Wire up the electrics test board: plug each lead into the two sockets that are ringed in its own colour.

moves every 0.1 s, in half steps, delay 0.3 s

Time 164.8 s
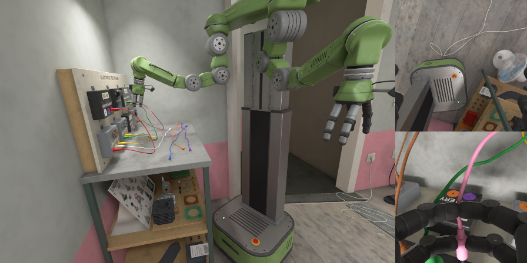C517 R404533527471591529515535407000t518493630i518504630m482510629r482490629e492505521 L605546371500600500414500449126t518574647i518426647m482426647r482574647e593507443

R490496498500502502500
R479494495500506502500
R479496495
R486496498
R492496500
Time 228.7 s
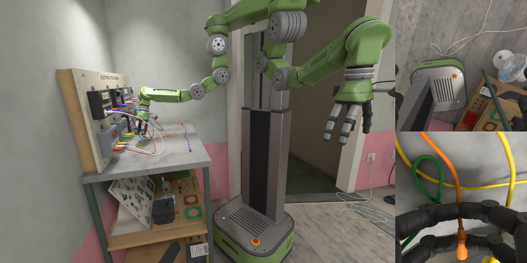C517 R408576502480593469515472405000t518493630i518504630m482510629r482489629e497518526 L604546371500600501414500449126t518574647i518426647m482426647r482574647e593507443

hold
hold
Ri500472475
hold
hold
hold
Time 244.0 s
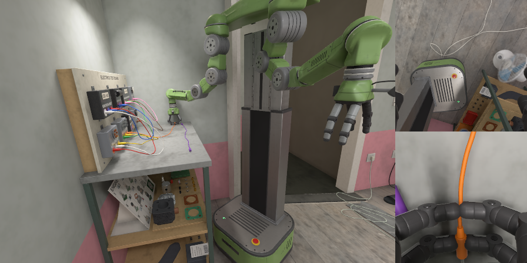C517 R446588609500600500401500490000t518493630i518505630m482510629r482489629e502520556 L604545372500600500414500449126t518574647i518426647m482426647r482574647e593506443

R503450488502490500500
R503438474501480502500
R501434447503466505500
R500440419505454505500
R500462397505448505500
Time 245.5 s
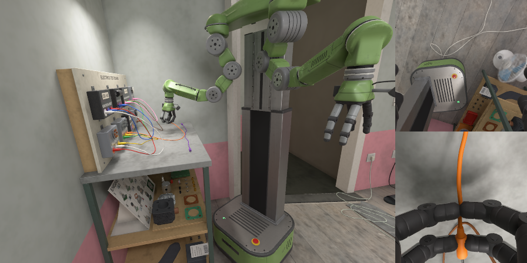C517 R439572549483598504463497407000t518493630i518505630m482510629r482489629e524525530 L605546371500600501414500449126t518574647i518426647m482426647r482574647e593506443

R389506498504450507500
R401504508504462507500i500472476
R417502512502474507500
R438502509501486504500
R455502505
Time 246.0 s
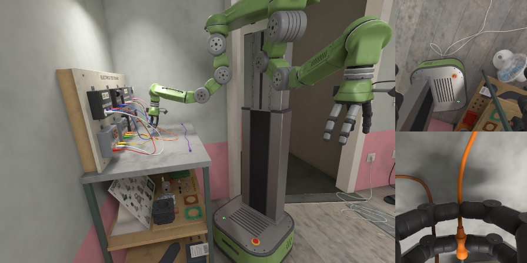C517 R409575544477597498511500401000t518493631i518505630m482510629r482489629e501524533 L604545372500600501414500449126t518574647i518426647m482426647r482574647e593506443

R477502502
hold
R500498500
hold
hold
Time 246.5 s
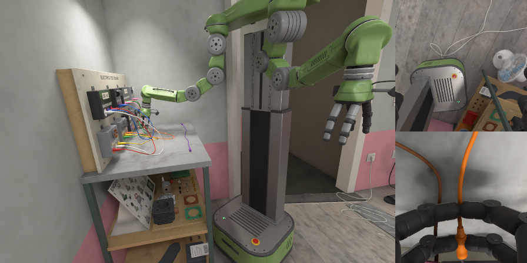C517 R401576545477597497515501401000t518493630i518505630m482510629r482489629e492521535 L604546372500600500414500449126t518574647i518426647m482426647r482574647e593506443

R488496499498504501500
R476494496498506501500
R478494496
R486494498
R492496500
R494494499
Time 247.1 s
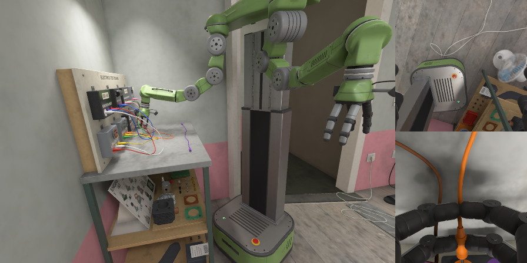C517 R397576545476597497513500401000t518493630i518505630m482510629r482489629e488520535 L604546371500600500414500449126t518574647i518426647m482426647r482574647e593506443

R494496499
R494498499
R494498499
R492494498
R490490499
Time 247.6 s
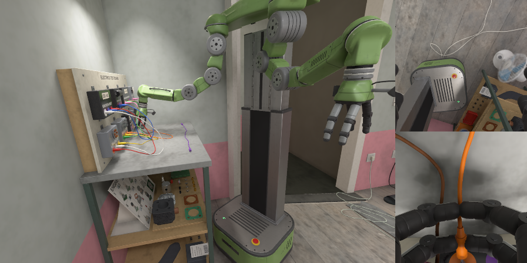C517 R395575544476597497513500401000t518493630i518505630m482510629r482489629e486518535 L605546372500600500414500449126t518574647i518426647m482426647r482574647e593506443

R486486498
R484484498
R480480497
R476480496m500474480
R474480496
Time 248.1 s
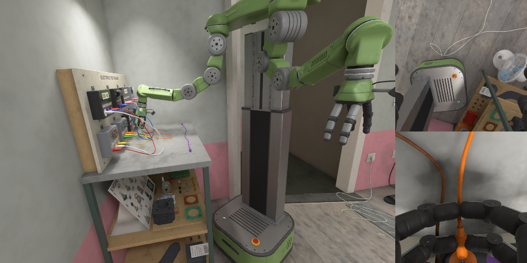C517 R394575544476597497513500401000t518493630i518505630m482510629r482489629e485518535 L605546372500600500414500449126t518574647i518426647m482426647r482574647e593506443

R472482495
R469482494
Re471492499
Rm500473479
Rr500527480
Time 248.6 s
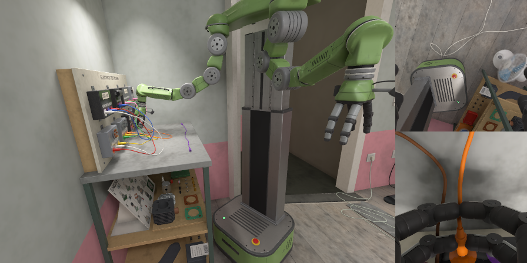C517 R392573544475597496513499401000t518493630i518505630m482510630r482489629e483517535 L605545372499600500414500449126t518574647i518426647m482426647r482574647e593506443

hold
hold
R492492498i500473477
R502496500t501512491i500481485m500481486r500519487
R502498500t501498497i500499496m500496496r500504496
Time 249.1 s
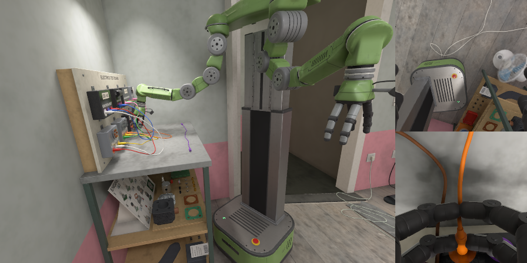C517 R391573544474596496513499401000t518493630i518505630m482510630r482489630e483518535 L605545372500600500414500449126t518574647i518426647m482426647r482574647e593506443

Rt500488500i500513500m500509500r500492500
Rt500487501i500516501m500511501r500490501
R504494501t500488501i500516502m500511501r500489501
R514484502t500496500i500507501m500505500r500494501
R530474504501502494500i500502500m500501500r500499501
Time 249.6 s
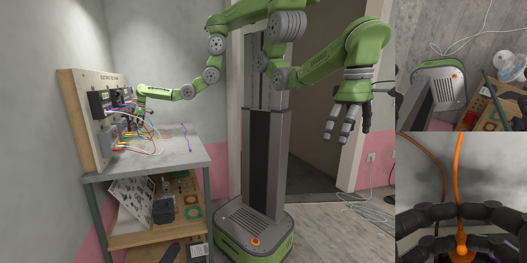C517 R392573544473596496513499401016t518483630i518514630m482517630r482484630e484518535 L604546371500600500414500449126t518574647i518426647m482426647r482574647e593506443

R558474509501508494500t500502500i500499500m500499500
R582478511499514496500r500501500
R602484512497526495500
R616490513496540493500
R621494512494546490500
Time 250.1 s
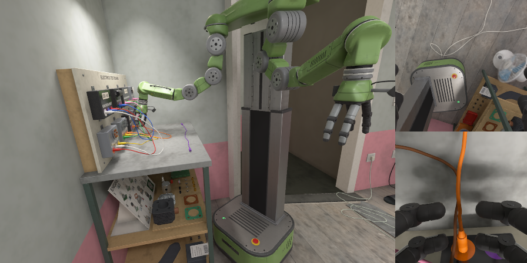C517 R400569545476597498509500400026t518479630i518521630m482521630r482479631e493520535 L604546371500600500414500449126t518574647i518426647m482426647r482574647e593506443

R618494516495548488500
R599494542495552488500
R579494572492554490500
R563502592492552490500
R558512606495552488500
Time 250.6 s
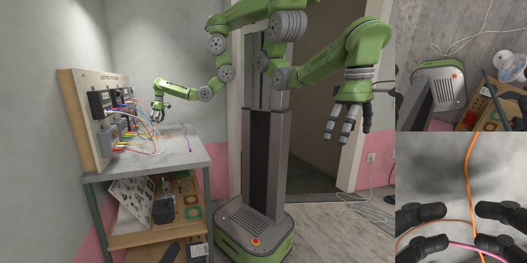C517 R431566550482598502470496405025t518480630i518521630m482521630r482479631e516523532 L605546371500600500414500449126t518574647i518426647m482426647r482574647e593506443

R560522606495552488500
R565528601496552491500
R568530598496550491500
R568532596496550491500
R557540583498546491500
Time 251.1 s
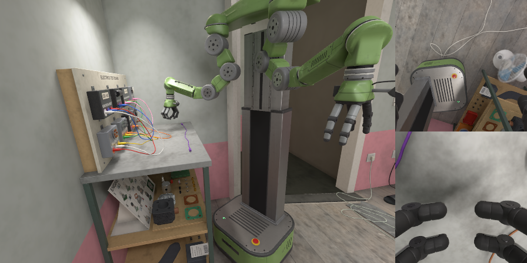C517 R448569575492600502428495430025t518480630i518521630m482521630r482479631e518521536 L604546372500600500414500449126t518574647i518426647m482426647r482574647e593506443

R543550565498540493500
R525554539499526496500
R511554515500512498500
R503544503
R502530500
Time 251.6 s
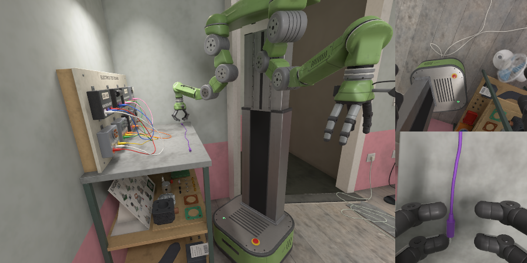C517 R463582597499600499406499466025t518480630i518521630m482521630r482479631e517522542 L605545372500600500414500449126t518574647i518426647m482426647r482574647e593506443

R500514498
hold
hold
hold
Re498518501
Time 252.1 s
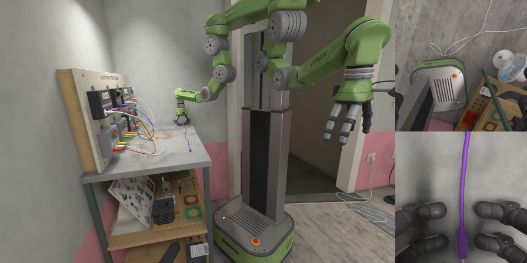C517 R463589597500600500405499468025t518480630i518521630m482521630r482480630e517524542 L605546372500600500414500449126t518574647i518426647m482426647r482574647e593506443

hold
hold
Rt500499501r500500501
hold
hold
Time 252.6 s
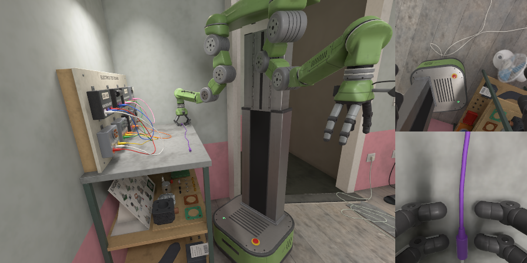C517 R463589597500600500405499468025t518480630i518521630m482521630r482480630e517525542 L605546372500600500414500449126t518574647i518426647m482426647r482574647e593506443

R502502500
Re498508501
Rt500504500i500496500m500496500r500504500
R500502498i500495500m500495500r500505500
Rt500504500r500505500
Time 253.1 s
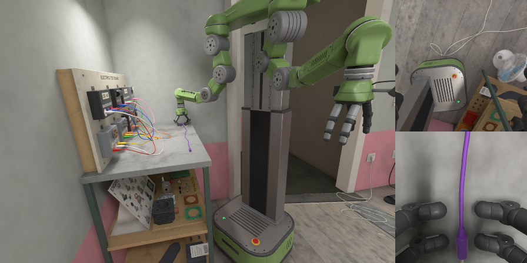C517 R463588597500600500405500468025t518480631i518521630m482521630r482480630e517526542 L605546372500600500414500449126t518574647i518426647m482426647r482574647e593506443

R500502498t500503500i500495500m500495500r500505500
Ri500495500m500495500r500505500
Rt500503500i500495500m500495500r500505500
Rt500503500i500495500m500495500r500504500
Rt500504500i500495500m500501500r500499500
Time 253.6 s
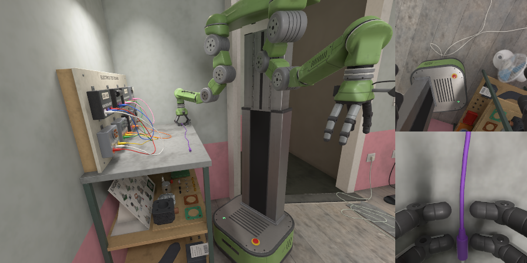C517 R463589597499600500405499468013t518485630i518514630m482514630r482487630e517526542 L605546372500600500414500449126t518574647i518426647m482426647r482574647e593506443

Rt500504500i500495500
Rt500504500i500495500m500501500
Rt500504500i500495500
Rt500504500i500495500
Rt500504500i500495500
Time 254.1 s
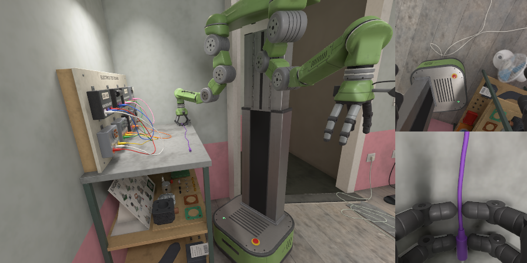C517 R463589597499600500405499468001t518490630i518507630m482513630r482487630e517526542 L605546372500600500414500449126t518574647i518426647m482426647r482574647e593506443

Rt500505496i500491494m500491495r500508496
Rt500512491i500481486m500480488r500519489
R502498500t500519485i500473476m500473480r500527480
R502488500i500473477
R500474502i500473477
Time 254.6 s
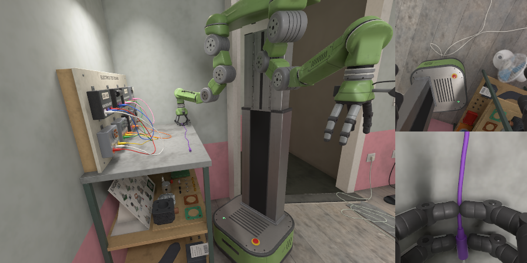C517 R463588597499600500405499468000t518492631i518506631m482511629r482488629e517526542 L605546371500600500414500449126t518574647i518426647m482426647r482574647e593506443

R499462498500498500500r500526481
R499448489502490500500
R492442475506480500500
R481440454510468501500m500474481
R468448430512458501500
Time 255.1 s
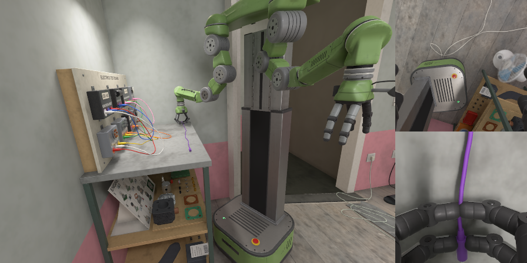C517 R463582597499600500406499466000t518493630i518505630m482510629r482490629e518524541 L605545372500600500414500449126t518574647i518426647m482426647r482574647e593506443

R460468415512452501500
R451484407512450503500
R446496404514450503500
R444504405514450503500
R441504407512448503500
